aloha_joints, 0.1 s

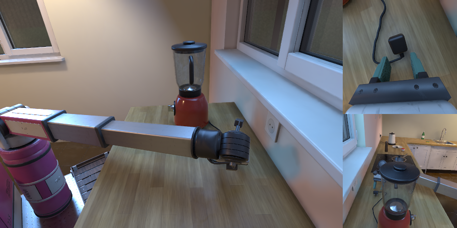R joints 61 96 266 312 41 -101 85, 567 -900 33, 51 41 -75, 64 -77 1, 48. Camera 121 -1216 490, 50 73 -46, 81 -59 -6
[1.069, 1.681, 0.266, 0.312, 0.719, -1.770, 1.486, 0.52]

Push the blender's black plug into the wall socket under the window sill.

[1.061, 1.682, 0.271, 0.317, 0.706, -1.810, 1.449, 0.64]
